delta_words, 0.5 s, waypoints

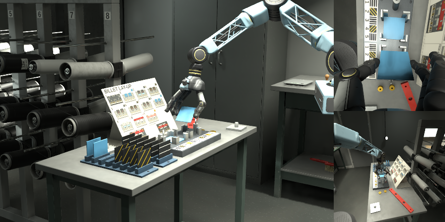R 107 519 2237, -14 97 -21, -83 0 55, 79, tips 0 -37 176, 30 107 170, 0 65 179, -30 107 170. Base. Camera 1509, 0 22 98, 100 0 0

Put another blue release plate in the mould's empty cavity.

R down 15 near 2 cw 1 close 15t500514497i500501500m500481500r500501500 B500500500
